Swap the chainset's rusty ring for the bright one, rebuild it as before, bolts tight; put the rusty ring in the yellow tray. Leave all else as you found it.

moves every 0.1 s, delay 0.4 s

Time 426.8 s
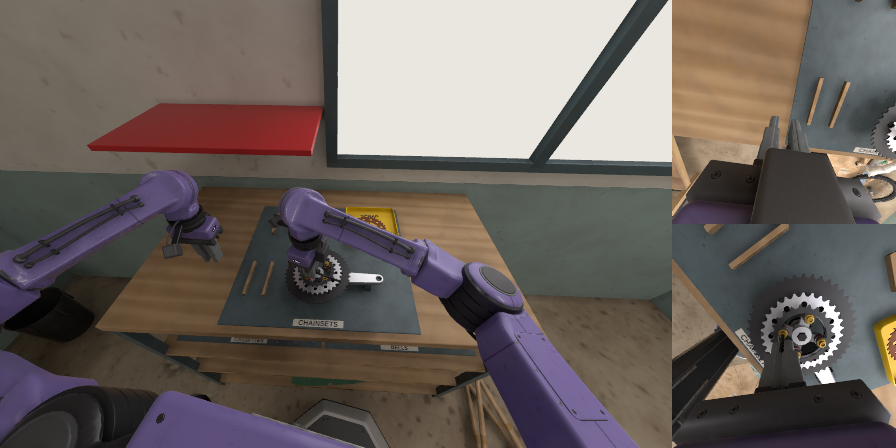C547 R484629326500600500538500593004e559592292 L419626335500600500600500491016e371579268 E513546

R497502495499549500500e502487502
R495502494499562500500e500481503
R494503495500567500500e501479502
R493503496500568500500e500478501
R493503497500569500500e498478501
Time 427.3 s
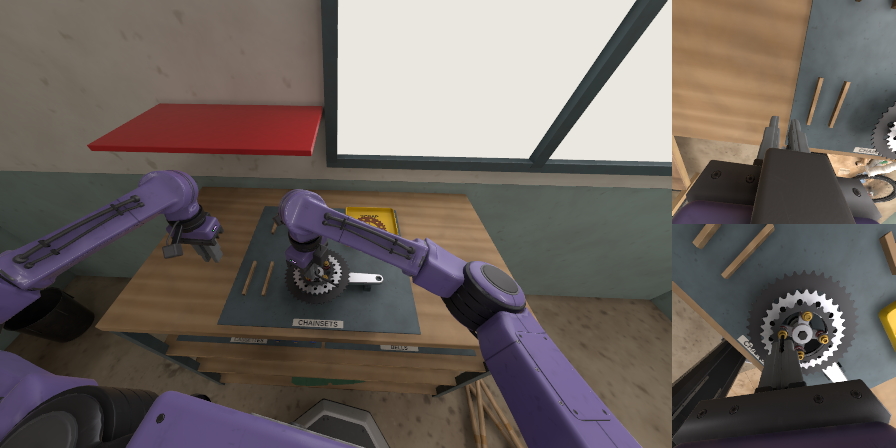C547 R483630325500600500564500577004e559590292 L419626335500600500600500491016e371579268 E513546

R493503499500569500500e496478500
R493503500500570500500e493477500
R493503502500571500500e493479499
R493503503500571499500e490478498
R494502505500571499500e491478497
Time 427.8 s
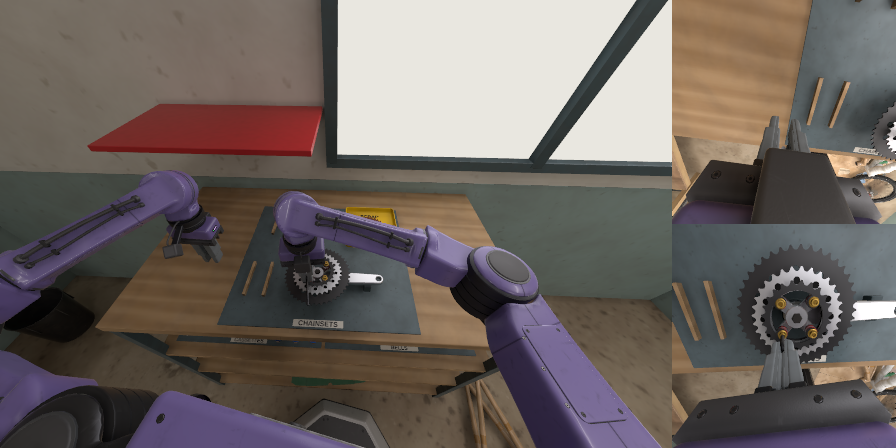C547 R481630324500600500600500499005e559582293 L419626335500600500600500491016e371579268 E513546

R494503506500571499500e488478497
R494503508500572500500e490477496
R494503509500570500500e489479496
R494503511500564500500e490483496
R493503512500556500500e490487496 L496503503
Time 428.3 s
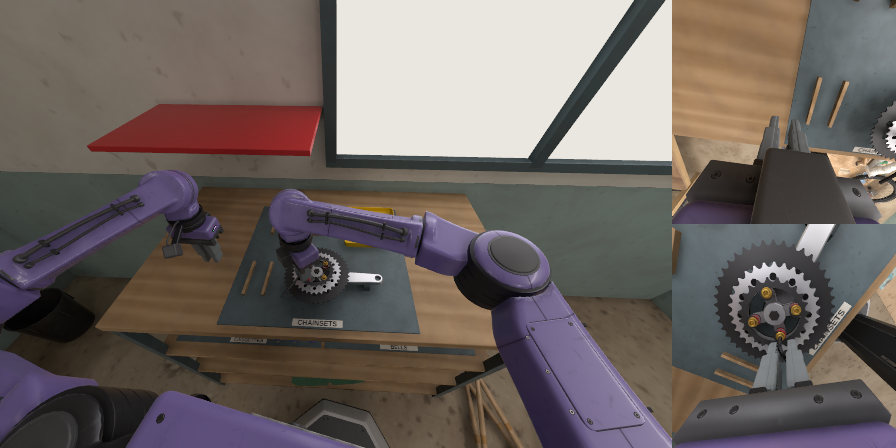C547 R478630326500600500543500410016e554571293 L419626336500600500600500491016e370579268 E513546

R493503513500551500500e490488496
R493502515501546500500e491489496
R491502511500533501500e493492497
hold
R496500501 L499500499
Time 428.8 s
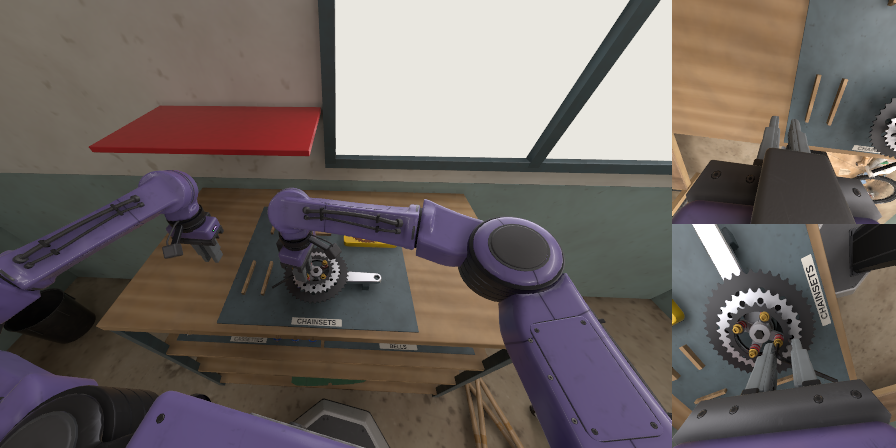C546 R479630328501600500459500409018e551563292 L418625336499600500600501491016e369580270 E513546

hold
hold
hold
R500500503501501501500 L500501501
hold
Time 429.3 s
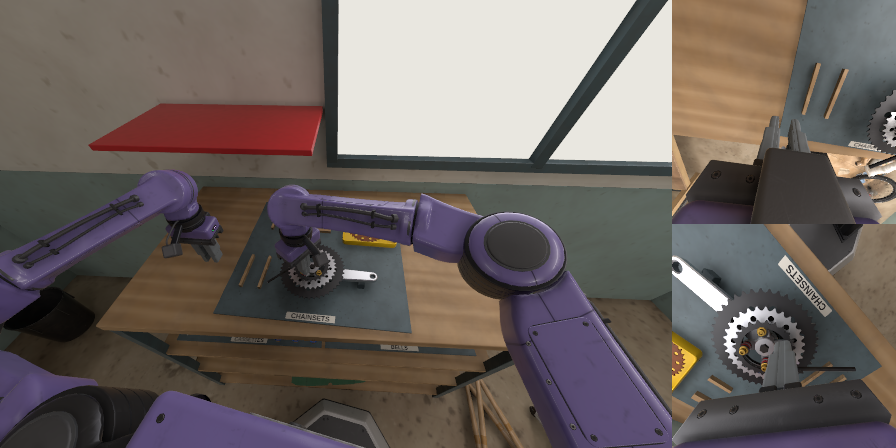C547 R478630329501600500435500424000e551561290 L419626336500600500600500491016e371579268 E513546

L500500501
R499500502
hold
R500500501500500500500
hold
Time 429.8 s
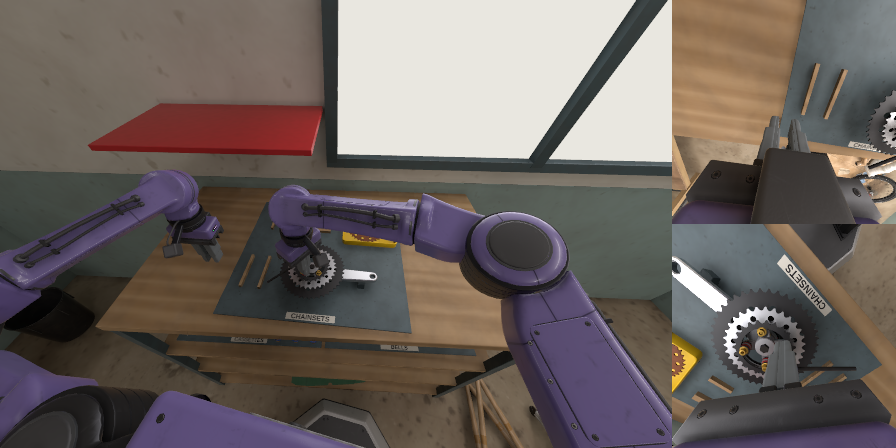C547 R478630329500600500434500425000e551561290 L419626336500600500600500491016e371579268 E513546

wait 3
R502500499
R503500498
R504499496
R505497496501500500500
R503493497
R502488499
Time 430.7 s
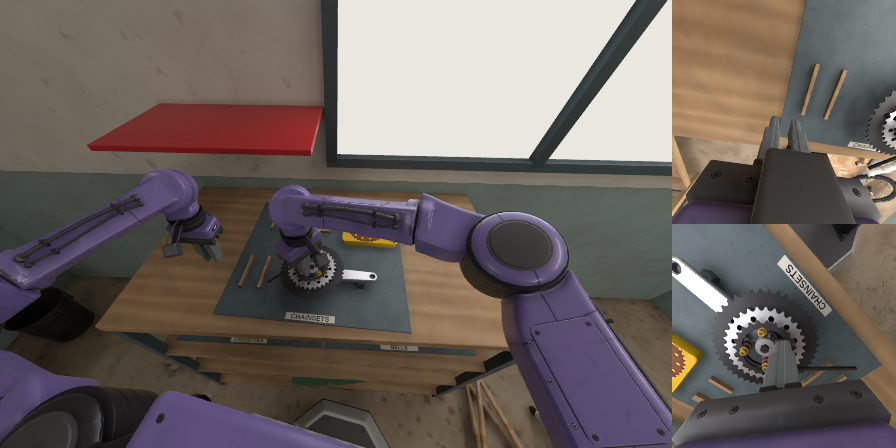C547 R479630328500600500434500424000e552560290 L419626336500600500600500491016e371579268 E513546

R500485500500499500500
R500485500500495500500
R499489500500483500500
R498493501500469500500e502510503
R496496502500460500500e499516505
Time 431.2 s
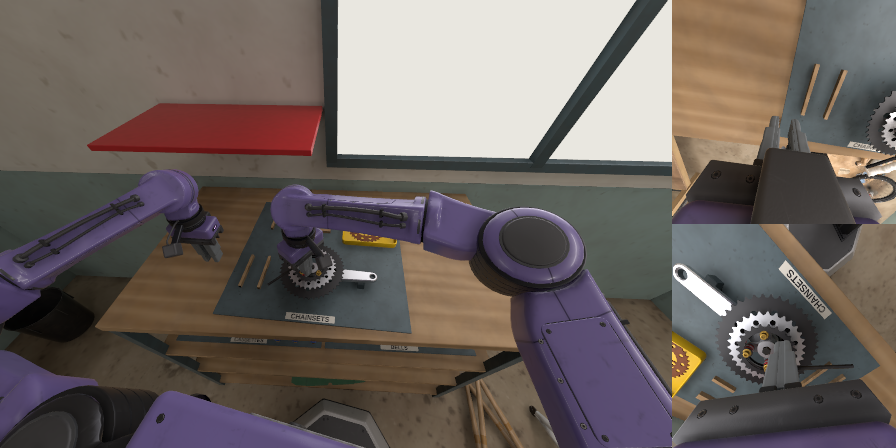C547 R480627327500600501434501424000e554558289 L419626336500600500600500491016e371579268 E513546

R494499503500457500500e497519505
R493500503500457500500e495517504
R493501503500457500500e493518504
R493501503500457500500e492516503
R493501503500457500524e492516502
